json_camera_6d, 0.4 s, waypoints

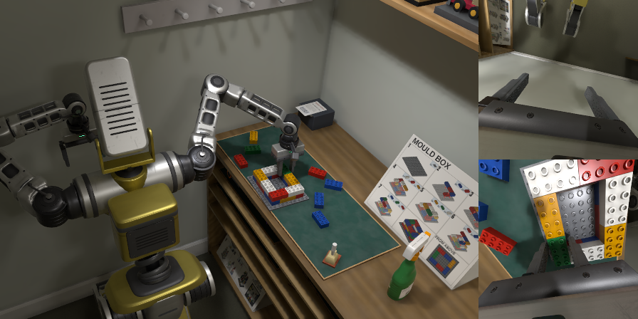R 172 41 1813, -3 78 63, -92 23 -33, 40. L -518 -6 1644, -3 78 63, -89 27 -38, 110. Base. Camera 1216, 3 -78 -63
{"right": {"position": [0.172, 0.041, 1.813], "rotation": [0.401, 0.585, -0.705, -0.916, 0.234, -0.327], "gripper": 0.040}, "left": {"position": [-0.518, -0.006, 1.644], "rotation": [0.462, 0.566, -0.682, -0.886, 0.270, -0.377], "gripper": 0.110}, "base": [0.000, 0.000, 0.000]}

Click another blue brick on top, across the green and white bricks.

{"right": {"position": [0.194, 0.029, 1.776], "rotation": [0.313, 0.604, -0.732, -0.949, 0.176, -0.261], "gripper": 0.040}, "left": {"position": [-0.519, -0.006, 1.644], "rotation": [0.462, 0.566, -0.682, -0.886, 0.270, -0.377], "gripper": 0.110}, "base": [0.000, 0.000, 0.001]}
